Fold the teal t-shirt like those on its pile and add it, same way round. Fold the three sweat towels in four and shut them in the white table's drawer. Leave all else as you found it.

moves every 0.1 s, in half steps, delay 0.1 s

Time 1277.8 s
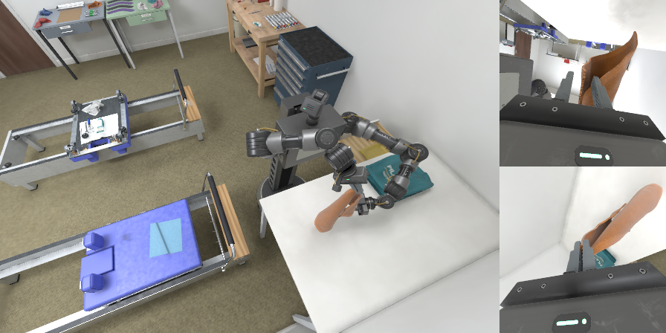C557 R605692341558577474431564533003e504655374 L618778361406534505495500400034e716734415

L470510500
L478508500
L490504500
hold
L500500500
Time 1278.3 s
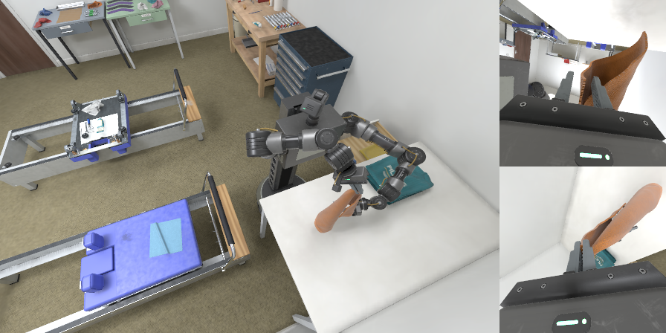C557 R605692341559577474431564533003e504655374 L611781361406534505495500400034e713736412

hold
L500500500500500500492
hold
hold
hold
L500500500500500500491
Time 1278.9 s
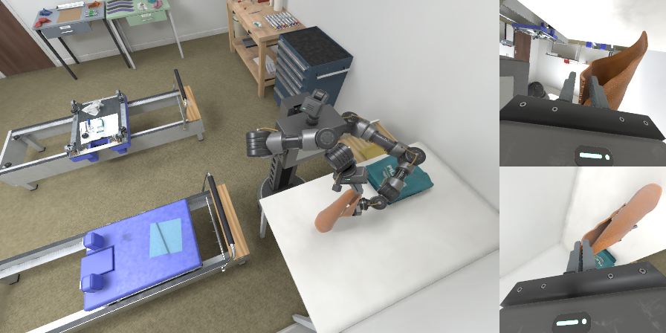C557 R605692341559577474431564533003e504655374 L611781361406534505495500400026e713736412

hold
L498500500500500500492
hold
L500498502500500500495
hold
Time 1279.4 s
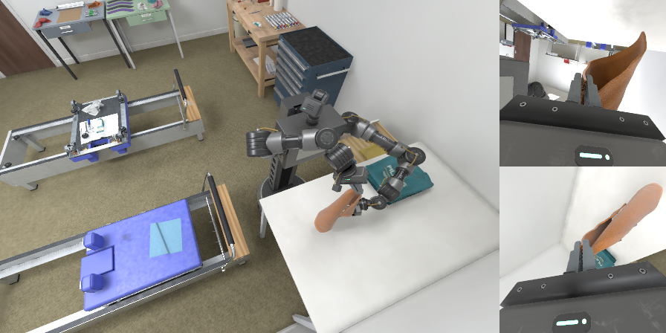C557 R605692341559577474431564533003e504655374 L611781361406534505495500400003e712736412

hold
L500500500
hold
hold
hold
hold
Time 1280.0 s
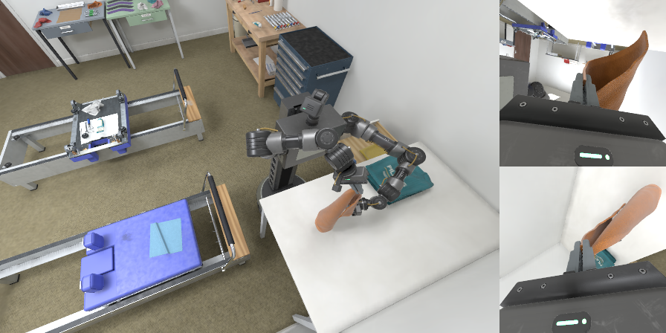C557 R605692341559577474431564533003e504655374 L611780361406534505495500400003e713736412

hold
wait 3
R494500500500502502500 L510498502498498496500
R486502500500506502500 L522494506498496490500
R480504502500510502500 L536486510498492482500e520452524
R474506504502514504500 L544482512496490478500e526440530
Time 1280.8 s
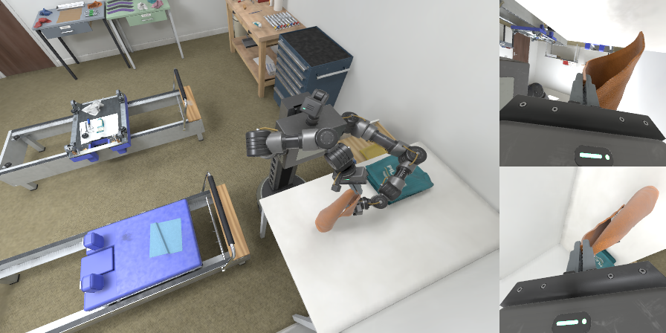C557 R604692341557577473431564534003e504655375 L613780362407537503496499400003e714734414

R470508502502516506500 L546480512496490476500e524440532
R470512502502516506500 L546480512496490476500e520444532
R470514500502516504500 L546478512498488476500e518444534
R470514500502516504500 L544478512498488476500
R470516502504516506500 L542476512496490476500
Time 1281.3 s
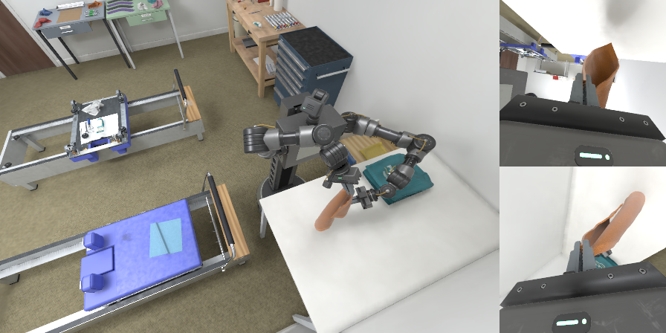C557 R597695341550580467434560544003e501653377 L625775365417555493506496400003e720719422

R472516502504516506500 L542474510496490476500
R472520502504518506500 L542472512500490476500
R470520500506518506500 L540472512504488476500
R468524500508518508500 L540468512504490474500
R468526502508518508500 L538468512504490474500
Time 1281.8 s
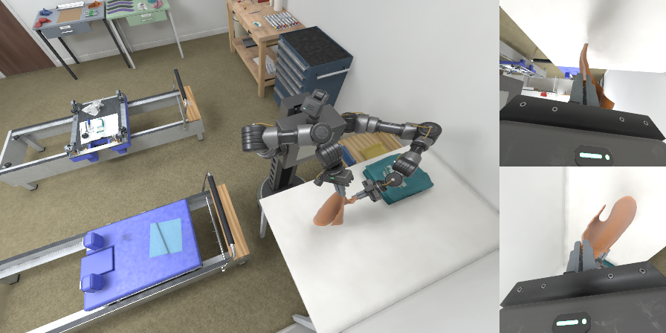C557 R589700341541583462438556556003e499653379 L636768368431571485515494401003e721706430

R468530502508516508500 L538464514506490476500e486436520
R468530502508516508500 L536464516506490476500
R470532502508518508500 L534462514506490474500
R472534504508518508500 L532464512504490474500
R474534504508518508500e504500502 L530462510504490476500
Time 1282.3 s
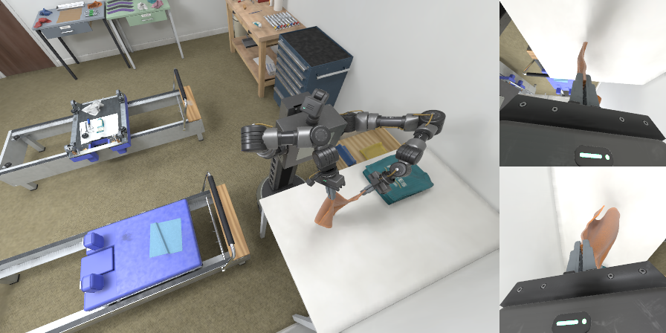C557 R581707341529588463445547569003e499653378 L646759372451585484522494403003e718691435

R478534504508516508500e506500500 L528462512504490476500
R480536506510516508500e506502494 L526462510504490476500
R482536508512514506500e506504488 L522462510502492474500
R482538508512514506500 L518462510500492474500
R484538508512514504500 L518460510498492474500
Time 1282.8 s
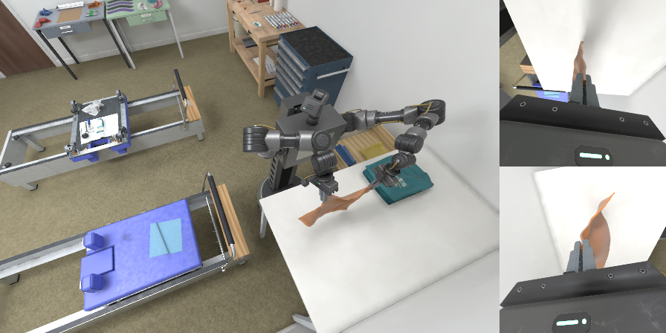C557 R575717343518593467452538579003e501654377 L653749375472594483529491405003e711677438

R484540510512514504500 L518458512498492474500
R486540510512512504500 L516458514498492474500
R488542510512512506500 L514458514498492474500
R490540510512512506500 L510460512500492476500
R492534510510510504500 L508466508500492480500e454460510
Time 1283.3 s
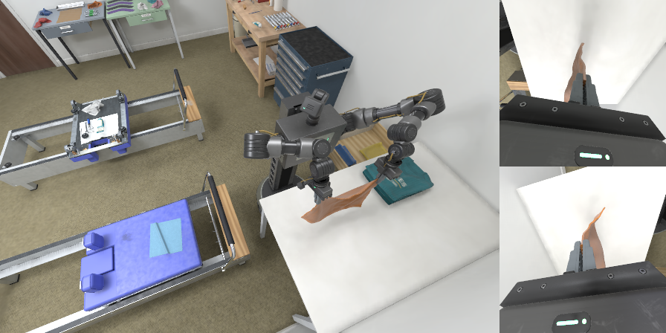C557 R572727345511596475461527588003e502657372 L657739378495598480532483407003e700664441

R494526508508508502500 L506476506500494486500
L502486504498498492500
R500504502
hold
hold
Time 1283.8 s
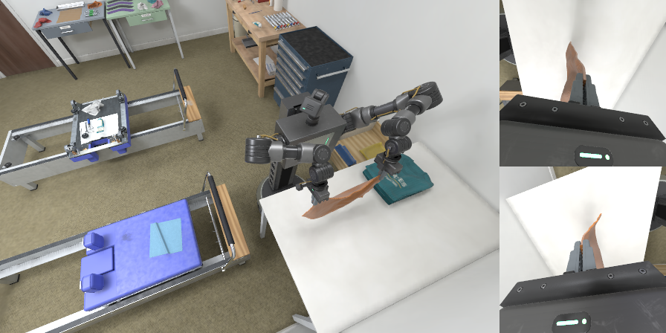C557 R570733346507598480466521591003e503659370 L658733379507598480534479408003e693658442

hold
hold
R500498500
hold
hold
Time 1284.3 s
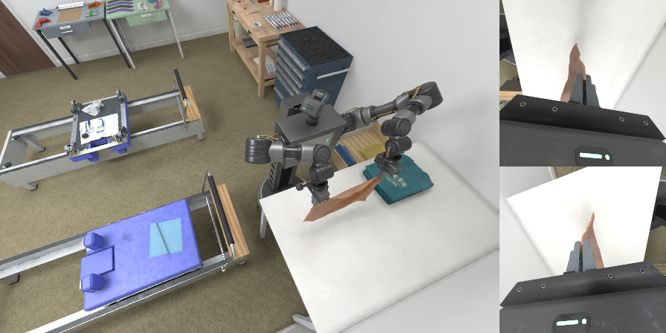C557 R570733346507598480466521591003e503659369 L658733379507598480534479408003e693658442

hold
hold
hold
hold
hold
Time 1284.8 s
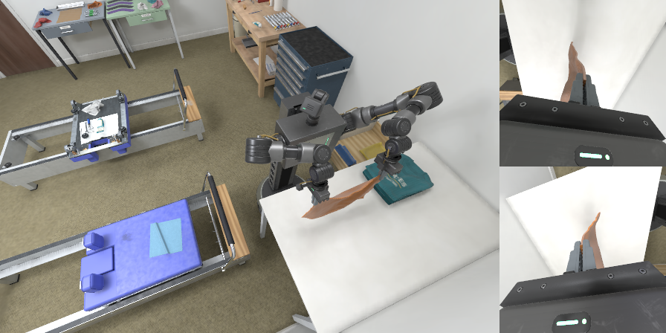C557 R570733346507598480466521591003e503659370 L658733379507598480534479408003e693658442

hold
hold
hold
hold
hold
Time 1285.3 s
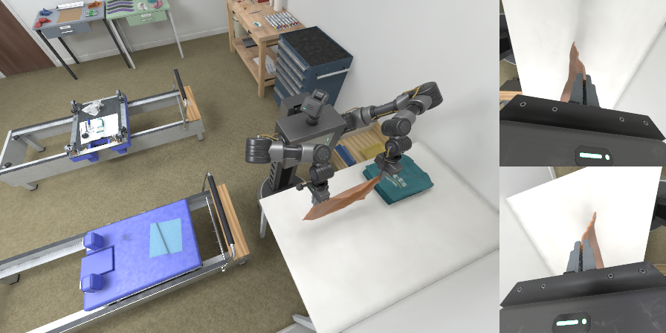C557 R570733346507598480466521591003e503659370 L659733379507598480534479408003e693658442

hold
hold
hold
hold
hold
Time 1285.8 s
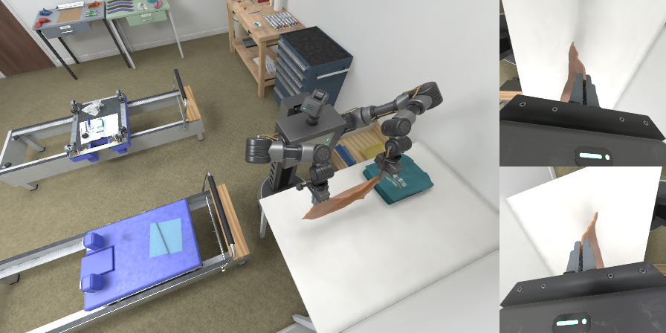C557 R570733346507598480466521591003e503659370 L659733379507598480534479408003e693658442

hold
hold
hold
hold
hold
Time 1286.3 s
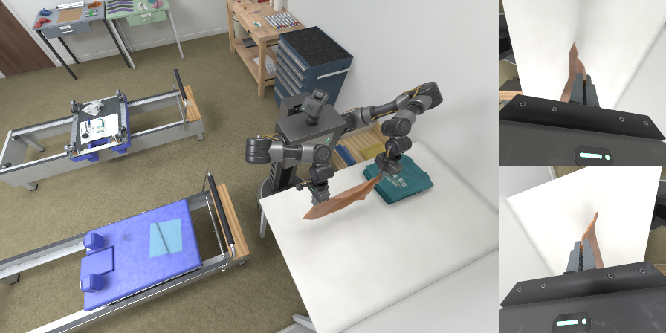C557 R570733346507598480466521591003e503659370 L659733379507598480534479408003e693658442

hold
hold
hold
hold
hold
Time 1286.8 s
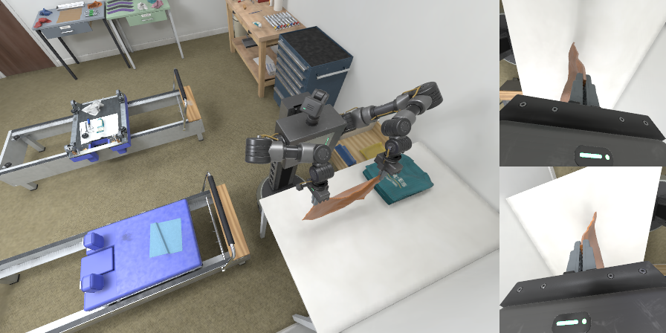C557 R570733346507598480466521591003e503659370 L659733379507598480534479408003e693658442

hold
hold
hold
hold
hold
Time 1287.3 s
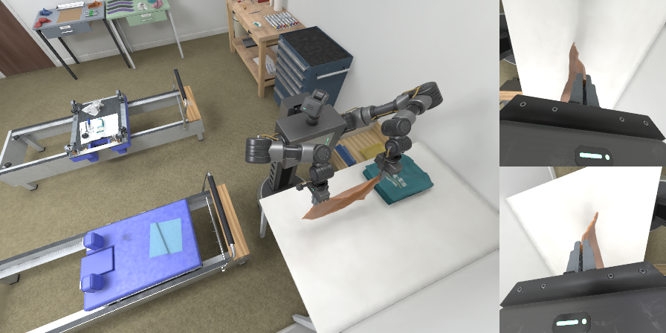C557 R570733346507598480466521591003e503659370 L659733379507598480534479408003e693658442

hold
hold
hold
hold
hold
hold
